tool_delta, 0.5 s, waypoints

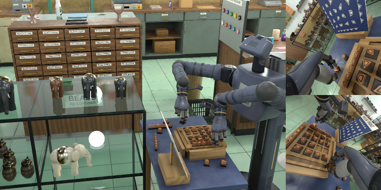R 236 923 1727, -1 100 -1, -12 -1 -99, 8, tips 15 34 124, 24 57 126, 7 58 125, -10 43 56, -22 42 51. L 388 940 1508, 15 99 -7, 38 1 92, 18, tips 15 -30 124, 24 -63 125, 6 -63 125, -10 -41 65, -22 -40 59. Camera 1828, 0 41 91, 100 0 0

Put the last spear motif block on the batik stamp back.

R554545494499500551492t501512496i498494498m500496498r500500500l500500500 L466467530504513541499t500500500i500500500m500500500r500501500l501500500
